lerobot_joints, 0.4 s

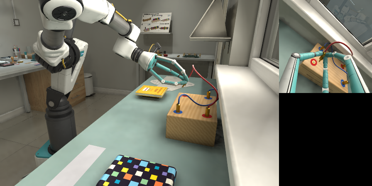R joints -21 132 55 134 -133 83 4, 687 -242 152, 88 -27 -40, -20 -96 19, 5, tips 0 -17 199, 3 2 200, -5 3 199. Torso joints 108. Base. Camera 581 -968 340, -10 94 -32, 99 10 0
{"j1.pos": -21.1, "j2.pos": 132.4, "j3.pos": 54.6, "j4.pos": 134.0, "j5.pos": -133.0, "j6.pos": 82.5, "j7.pos": 3.7, "grip.pos": 3, "thumb_x.pos": 0.0, "thumb_y.pos": -16.7, "thumb_z.pos": 198.8, "index_x.pos": 2.9, "index_y.pos": 2.3, "index_z.pos": 199.6, "middle_x.pos": -5.0, "middle_y.pos": 2.6, "middle_z.pos": 199.3, "t1.pos": 108.3, "forward.pos": 0.0, "left.pos": 0.0, "turn_left.pos": 0.0}

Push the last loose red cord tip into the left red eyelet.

{"j1.pos": -25.8, "j2.pos": 135.6, "j3.pos": 53.3, "j4.pos": 134.0, "j5.pos": -140.8, "j6.pos": 84.6, "j7.pos": 9.5, "grip.pos": 7, "thumb_x.pos": 0.0, "thumb_y.pos": -2.7, "thumb_z.pos": 194.4, "index_x.pos": -16.0, "index_y.pos": -9.2, "index_z.pos": 189.9, "middle_x.pos": 14.0, "middle_y.pos": -8.4, "middle_z.pos": 190.3, "t1.pos": 108.3, "forward.pos": -0.1, "left.pos": -0.2, "turn_left.pos": 0.0}
